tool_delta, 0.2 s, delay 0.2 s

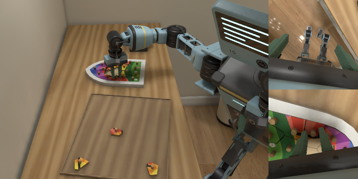R -99 875 1294, 0 100 0, -92 0 -40, 27. L 353 626 592, 0 100 0, -66 0 76, 110. Base. Camera 915, 0 60 80, 100 1 0

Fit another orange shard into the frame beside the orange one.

R523516477500500523500 L500500500
